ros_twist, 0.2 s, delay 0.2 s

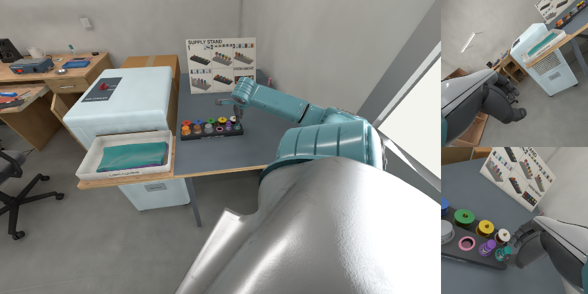R 356 -633 78, 3 -4 -100, 35 -94 5, 27, tips 15 26 124, 22 68 125, 4 68 125. L 418 218 147, 20 -14 -97, -80 55 -25, 32, tips 15 -23 124, 21 -70 125, 4 -70 125. Base. Head -59 46. Camera 110 -69 524, 36 -60 -72, -86 -51 0

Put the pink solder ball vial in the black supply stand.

right_twist: {linear: {x: 0.001, y: 0.000, z: 0.005}, angular: {x: 0.00, y: 0.00, z: 0.00}}
right_gripper: {position: 0.027}
right_thumb: {thumb_x: 0.000, thumb_y: 0.000, thumb_z: 0.000}
right_index: {index_x: 0.000, index_y: 0.000, index_z: 0.000}
right_middle: {middle_x: 0.000, middle_y: 0.000, middle_z: 0.000}
left_twist: {linear: {x: 0.000, y: 0.000, z: 0.000}, angular: {x: 0.00, y: 0.00, z: 0.00}}
left_gripper: {position: 0.031}
left_thumb: {thumb_x: 0.000, thumb_y: 0.000, thumb_z: 0.000}
left_index: {index_x: 0.000, index_y: 0.000, index_z: 0.000}
left_middle: {middle_x: 0.000, middle_y: 0.000, middle_z: 0.000}
cmd_vel: {linear: {x: 0.000, y: 0.000}, angular: {z: 0.00}}
head: {pan: 0.00, tilt: 0.00}
